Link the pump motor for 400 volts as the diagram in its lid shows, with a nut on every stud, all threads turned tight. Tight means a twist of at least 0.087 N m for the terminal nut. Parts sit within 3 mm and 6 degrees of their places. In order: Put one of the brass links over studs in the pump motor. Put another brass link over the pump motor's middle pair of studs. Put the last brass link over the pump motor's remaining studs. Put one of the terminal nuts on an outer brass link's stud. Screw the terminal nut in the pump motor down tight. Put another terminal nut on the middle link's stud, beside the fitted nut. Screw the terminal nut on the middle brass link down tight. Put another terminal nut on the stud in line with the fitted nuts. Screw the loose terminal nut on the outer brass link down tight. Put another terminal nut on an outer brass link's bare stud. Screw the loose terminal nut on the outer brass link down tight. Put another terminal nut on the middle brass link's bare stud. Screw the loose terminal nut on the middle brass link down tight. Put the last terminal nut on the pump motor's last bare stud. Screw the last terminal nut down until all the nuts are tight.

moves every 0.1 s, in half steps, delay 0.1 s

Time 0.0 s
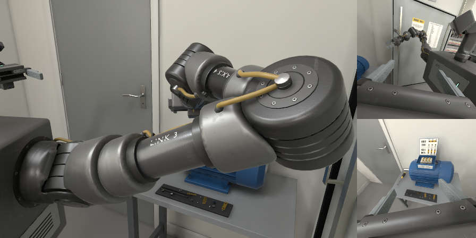C519 R512551434511550586599491493110e532516319 L383531433584507446446506416110e289577450

hold
R500496500 L500496500
R500484500e500484500 L500484500e500484500
R500468500e500468500 L500468500e500468500
R500454500e500456500 L498456499e500456500
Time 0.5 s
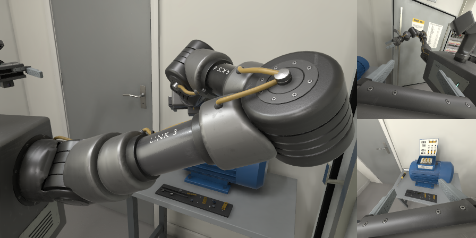C519 R512546434511550586599491493110e532513319 L383526433584507446446506416110e289574451

R498446499e497452497 L498448499e502450501
R498450499e497454497 L500450500e502452501
R500458500e498458499 L500456500e502456501
R500462500e500460500 L500460500e500462500
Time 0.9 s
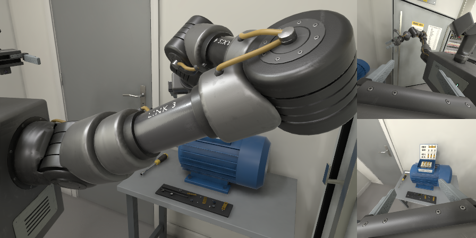C519 R512536434511550586599491493110e531503318 L383516433584507446446506416110e289564451

R500460500e502460501 L500460500e500460500
R500458500e502458501 L500458500e500458500
R500456500e500456500 L500456500e500456500
R500456500e500458500 L500458500e500458500
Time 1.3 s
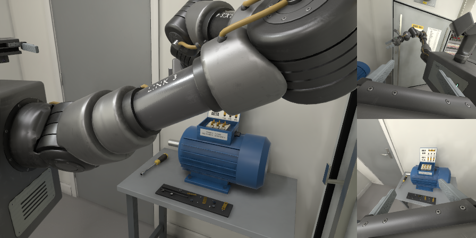C519 R512527434511550586599491493110e531494319 L383507433584507446446506416110e289555451

R500460500e500460500 L500460500e498460499
R500470500e504466501 L500470500e497468497
R498484499e506480502 L498486499e497482497
Re503492503
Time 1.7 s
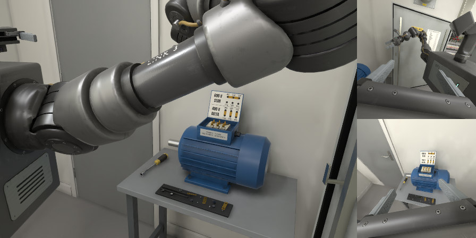C519 R512522434511550586599491493110e532487319 L383502433584507446446506416110e289548450

L500500500
R502500501
hold
hold
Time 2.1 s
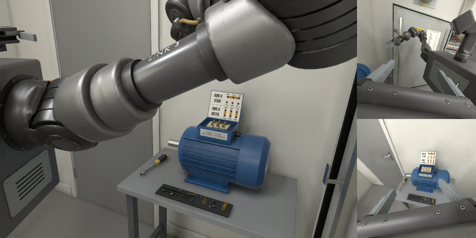C519 R512522434511550586599491493110e532487319 L383502433584507446446506416110e289548450

B504500497
B514500490
B526500480
B537499470
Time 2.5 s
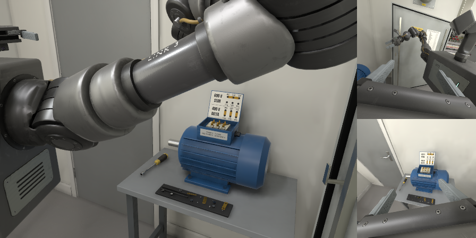C519 R514521434513549586599491490110e532487320 L386501436582507444443507418110e292548458

R504506511e495494496 B546498463
Re494492495 L505502506 B555498457
B561498454
B565497450
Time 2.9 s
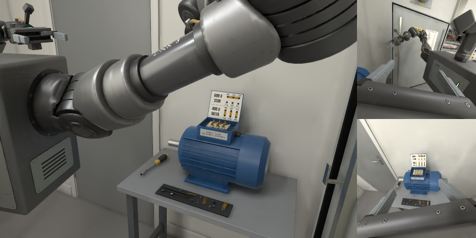C519 R528522441523550584597491478110e531486324 L401502459575507434434506425110e310548490

B568497446
B569497447
B567497450
B563497451
